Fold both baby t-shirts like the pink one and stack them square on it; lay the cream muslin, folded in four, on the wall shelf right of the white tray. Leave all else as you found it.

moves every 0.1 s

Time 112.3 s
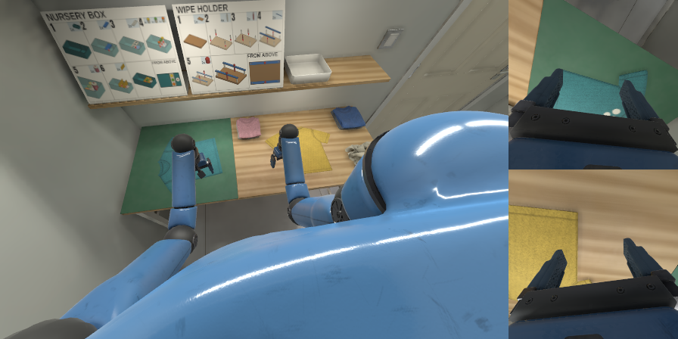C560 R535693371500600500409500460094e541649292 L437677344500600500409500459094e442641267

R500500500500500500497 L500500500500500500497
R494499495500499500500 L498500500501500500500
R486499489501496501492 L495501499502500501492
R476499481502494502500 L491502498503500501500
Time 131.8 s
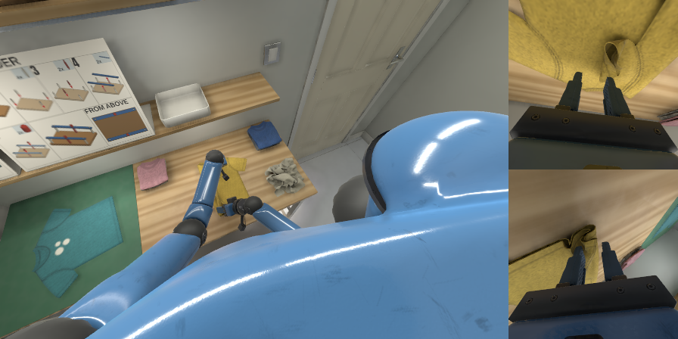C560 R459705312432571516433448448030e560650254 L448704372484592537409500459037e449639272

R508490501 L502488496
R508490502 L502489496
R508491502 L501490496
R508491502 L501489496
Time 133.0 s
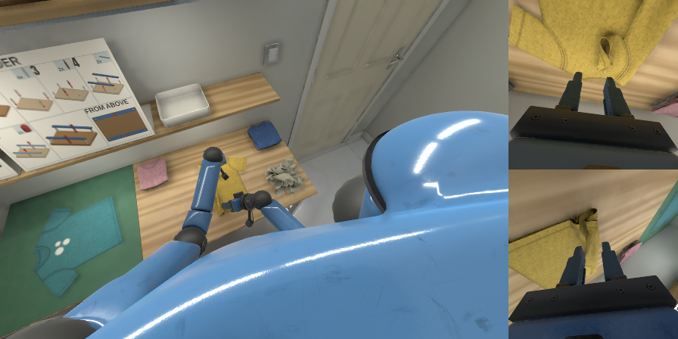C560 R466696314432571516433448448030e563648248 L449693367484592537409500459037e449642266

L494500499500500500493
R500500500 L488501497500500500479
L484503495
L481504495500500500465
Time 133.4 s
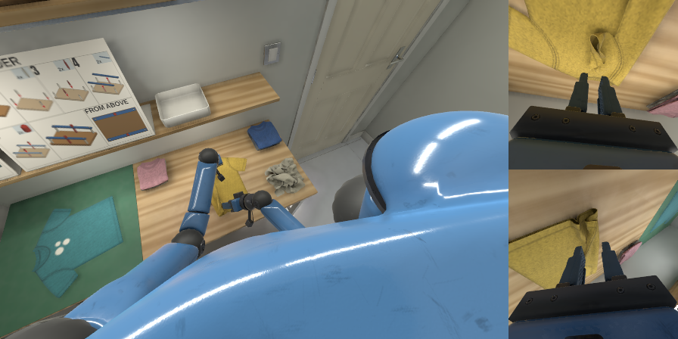C560 R466696314432571516433448448030e562648248 L444694365484592537409500459013e448643265

L482505495
L485507495
L487510495500501501500
L488513495
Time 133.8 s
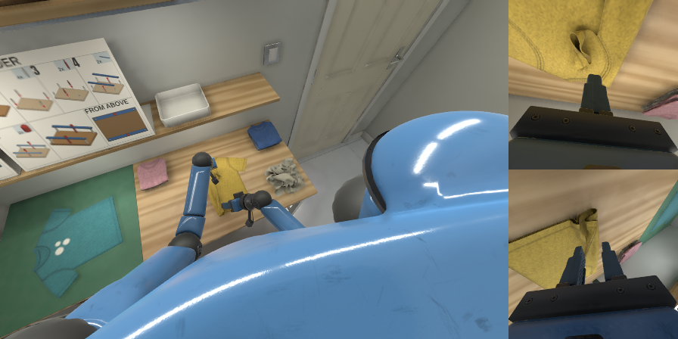C560 R466696314432571516433448448030e562648248 L437698363484591537408500460000e445644262

L490516496
L492518496
L495519497
L500518500
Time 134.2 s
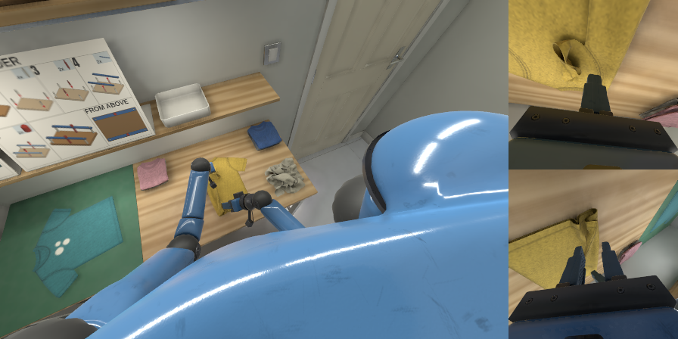C560 R466696314432571516433448448030e563648248 L434706362484591537408500460000e444645261

L507513503
L513509506
L517505507
L519501507
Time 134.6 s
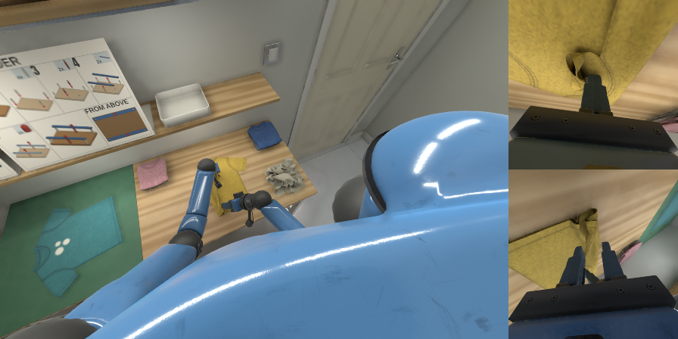C560 R466696314432571516433448448030e562648248 L440710365483591537408499460000e446643264

L519500507
L519499507
L520499507
L521500508
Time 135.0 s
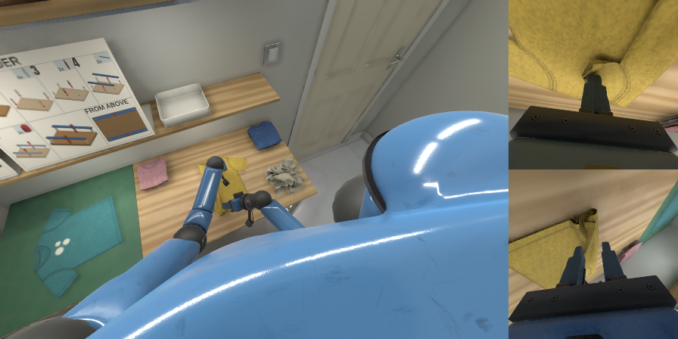C560 R466696314432571516433448448030e563648248 L449710368483591537408499460000e449641268

L521499509
L520500507
L517499506
L513497503
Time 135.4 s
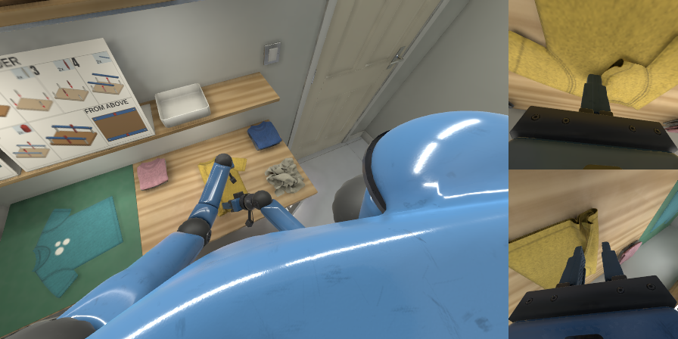C560 R466696314432571516433448448030e562648248 L457710371483591537408499460000e453638272

L510490500
L508483497
L505481495
L502482494
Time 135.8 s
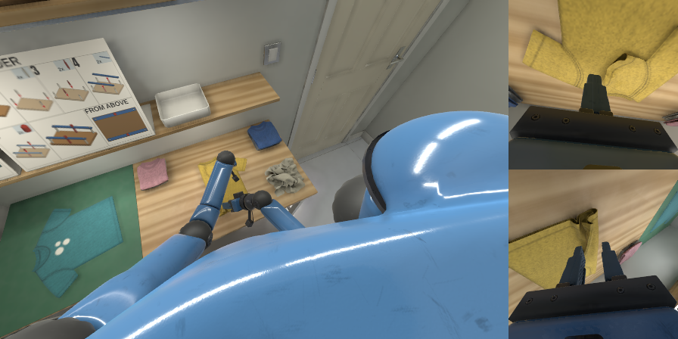C560 R466696314432571516433448448030e562648248 L460703370483591537408500460000e454639271

L499483492
L497484491
L494484489
L491486488
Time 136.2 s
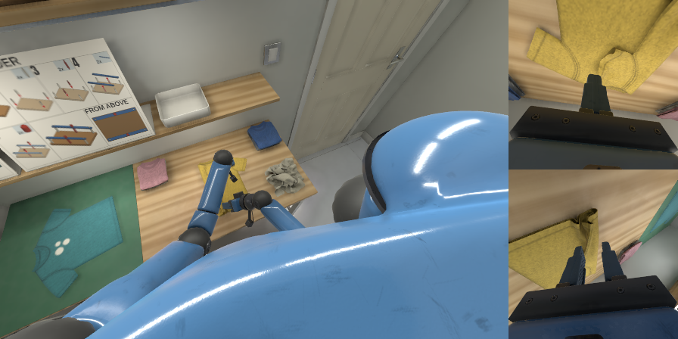C560 R466696314432571516433448448030e562648248 L458695365484591537408500460000e453642266

L491489490
L493492493
hold
L499499499
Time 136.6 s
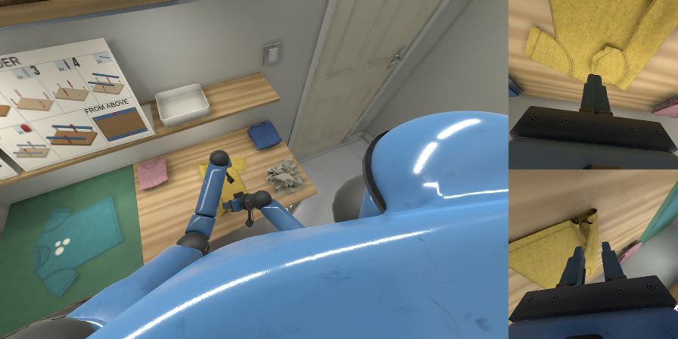C560 R466696314432571516433448448030e563648248 L456692363484591537408500460000e451644263

L500500500
hold
R500500500500500500497 L499499499500500500510
R499500501501500499497 L492497493500500500506
R498500501501500498500 L483496485500501500508
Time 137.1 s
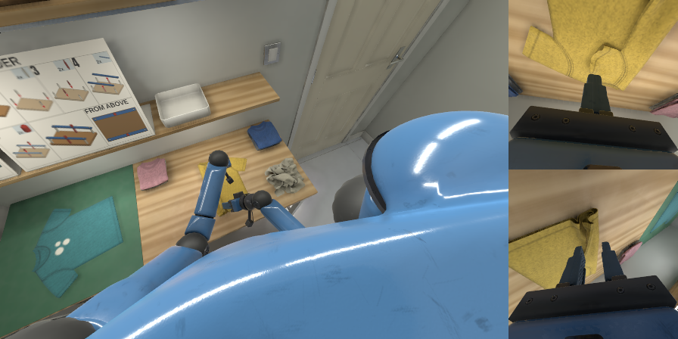C560 R466696315432572517433448447030e562648248 L454692361483591537408499460003e451644261

R497500501502500497500 L476494478501502500500
R496500501502500496493 L471492472501502500500
R495500501502500495500 L470492468501502500500
R495500501502500495496 L471493467500503500508
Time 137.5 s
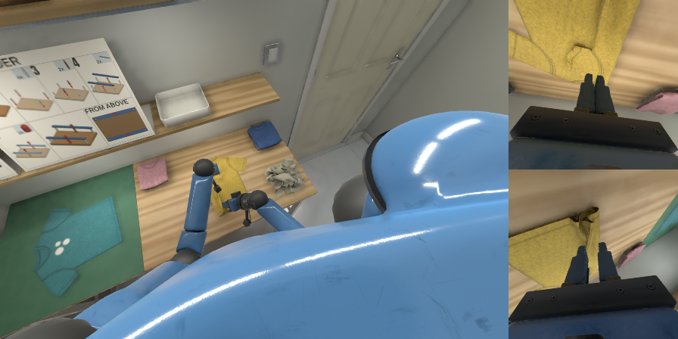C560 R465696315437575519430454446020e562649251 L442689350485591539407500463006e446649248

R496501501502500496500 L474495467500503500500
R495502500502500496496 L475495467500502501504
R495502499502500496500 L477496465500502501500
R495502499502500496497 L478498464501502500500
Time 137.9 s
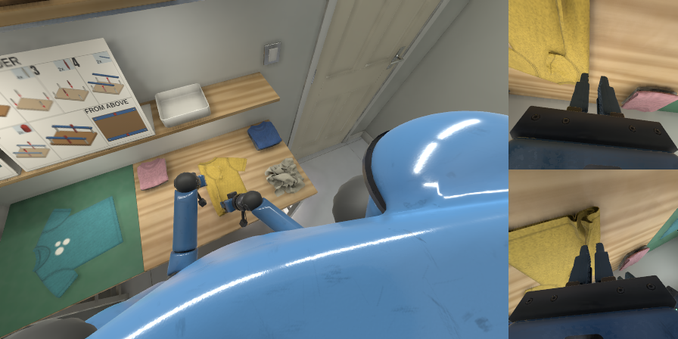C560 R462697315441578521427460445012e560650254 L431687334486591540406500467018e444652234

R495502498503500494500 L479499464501503500500
R494503497504500492500 L481500462500503500503
R493504496504500491500 L483501458500503501500
R492506496504500490500 L484502455500504501500
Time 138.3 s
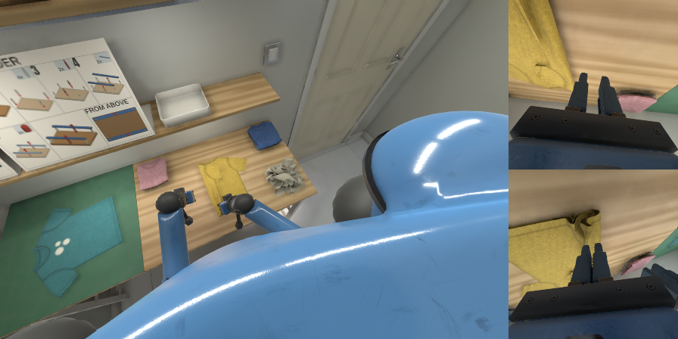C560 R460698314451583525423472443007e558651259 L422686317488590541404500472021e446652217

R492507497504500489500 L486502454500504500500
R492509496505500489493 L488502456501503500500
R493512496505500490500 L490502462501503501500
R495515498504500491500 L492501470500503501500
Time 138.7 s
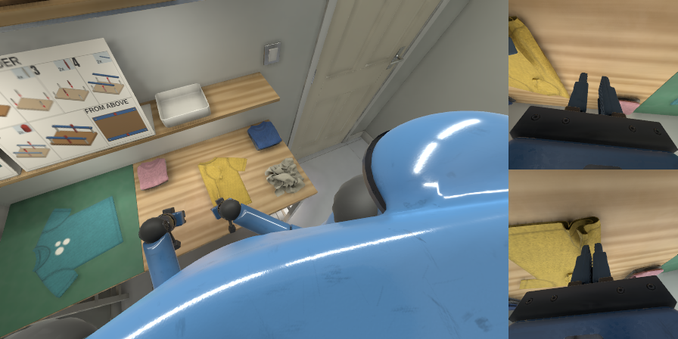C560 R456703313465588532420489441002e551652265 L417687298490590543403500477021e455649201

R497518499502500495500 L495501482500502500500
R499519500 L497501492
R500511500
hold
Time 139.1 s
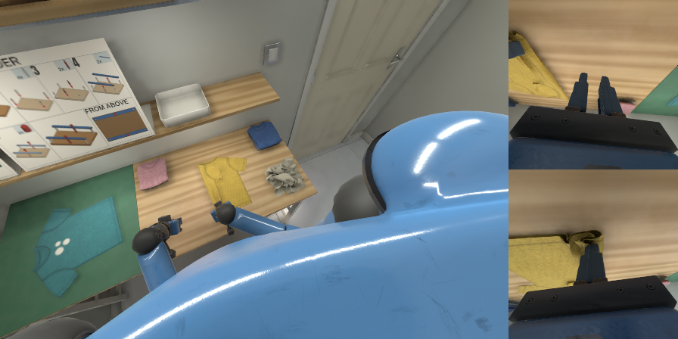C560 R455710312469589533419494441000e549652266 L415688293491590543402501479021e459647198

L500500499
R500500500
hold
R500501500
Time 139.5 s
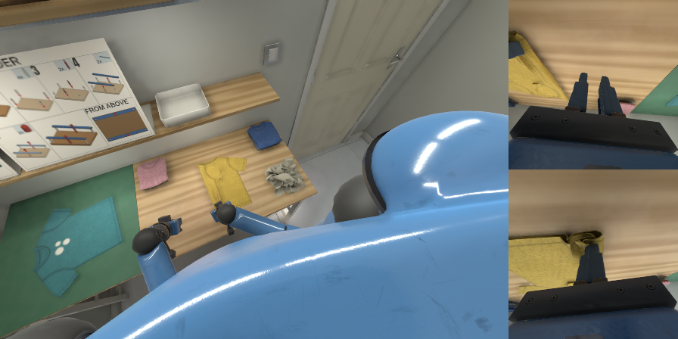C560 R455710312469589533419493441000e549652266 L415688293491590543402501479021e459647198

hold
R500501500
R500501500
R500501500
